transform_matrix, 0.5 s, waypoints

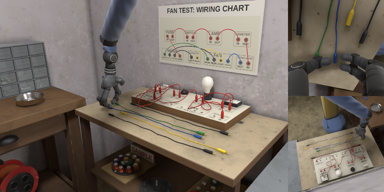R 796 19 26, -1 11 -99, -100 -9 0, 21, tips 0 -23 159, 15 21 160, -15 21 160. Base. Camera -93 -909 496, 75 58 -32, 60 -80 -4
matrix: 0.086 -0.996 -0.011 0.796 -0.990 -0.086 0.111 0.019 -0.112 0.001 -0.994 0.026; gripper: 0.021; thumb: 0.000 -0.023 0.159; index: 0.015 0.021 0.160; middle: -0.015 0.021 0.160
base: 0.000 0.000 0.000

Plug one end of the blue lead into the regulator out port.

matrix: 0.086 -0.996 -0.007 0.796 -0.990 -0.086 0.112 0.019 -0.112 -0.003 -0.994 0.003; gripper: 0.014; thumb: 0.000 -0.019 0.157; index: 0.015 0.014 0.159; middle: -0.015 0.014 0.159
base: 0.000 0.000 -0.001
